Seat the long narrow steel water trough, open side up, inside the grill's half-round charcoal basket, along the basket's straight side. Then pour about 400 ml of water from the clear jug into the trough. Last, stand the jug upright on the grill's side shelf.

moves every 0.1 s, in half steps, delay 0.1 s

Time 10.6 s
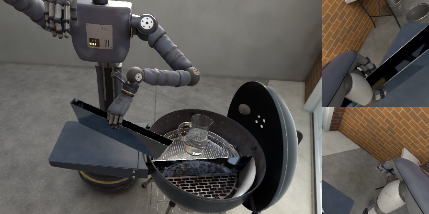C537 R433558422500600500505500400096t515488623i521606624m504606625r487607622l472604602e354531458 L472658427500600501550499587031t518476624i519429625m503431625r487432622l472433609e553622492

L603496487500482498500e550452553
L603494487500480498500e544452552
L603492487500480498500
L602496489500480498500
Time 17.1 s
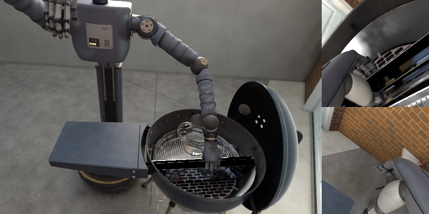C537 R433558422500600500505500400096t515488623i521606624m504606625r487607622l472604602e354532458 L574709418503600505489496599040t515483625i520428625m504428626r487429622l472429610e560620508

Lt500503499i501496500m500497500
Lt500501500i501499500
Lt500499500r500500499
L498500500t500498500
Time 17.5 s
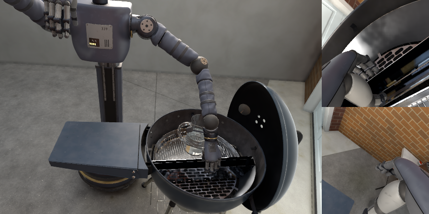C537 R433558422500600500505500400096t515488623i521606624m504606625r487607622l472604602e354532458 L574709417503600505489496599046t515485624i521424625m504424626r487423622l472421609e560620508

Lt500497500
L501500496
L501496496t500496500
L501488496
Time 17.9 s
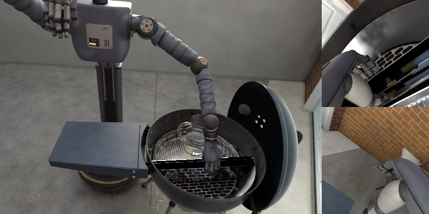C537 R433558422500600500505500400096t515488623i521606624m504606625r487607622l472604602e354532458 L574709417503600505489495599046t515485624i521424625m504424626r487424621l472421609e560620507

L501482496t500495500
L501478496t500494500
L500472498t500493500
L499462496t500492499
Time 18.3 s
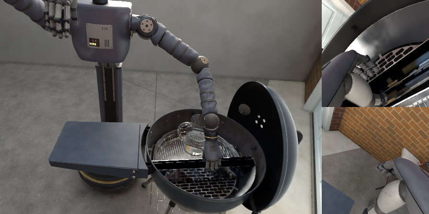C537 R433558422500600500505500400096t515488623i521606624m504606625r487607622l472604602e354532458 L574706417504600505489495599046t515485625i521424625m504424626r487424621l472421609e561618508

L498450498t500496499
L500430498t500501500
L502420500t500503500
L500420500t500503500
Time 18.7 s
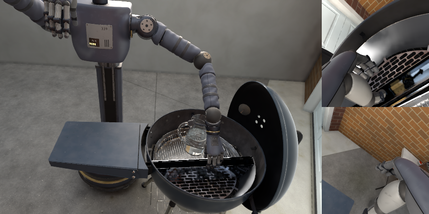C537 R433558422500600500505500400096t515488623i521606624m504606625r487607622l472604602e354532458 L574692416504600505489496599040t515480624i521424625m504424626r487424621l472421609e565610512

L500434500t500502500
L500452498
L500472498
L500488500
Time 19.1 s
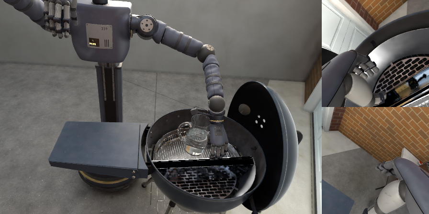C537 R433558422500600500505500400096t515488623i521606624m504606625r487607622l472604602e354532458 L574679416504600505489496599043t515482624i521424625m504424626r487424621l472421609e567605514

hold
hold
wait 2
L500502500
L500504500
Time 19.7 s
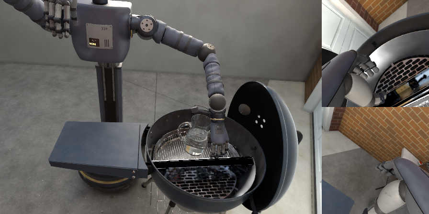C537 R433558422500600500505500400096t515488623i521606624m504606625r487607622l472604602e354532458 L574679416503600505489495599043t515482624i521424625m504424626r487424621l472421609e567604514

hold
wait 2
Lt500502501i500497500m500499500
Lt500514502i500483499m500490500r500496500
Lt499532497i500467494m500474497r500481499l499490499
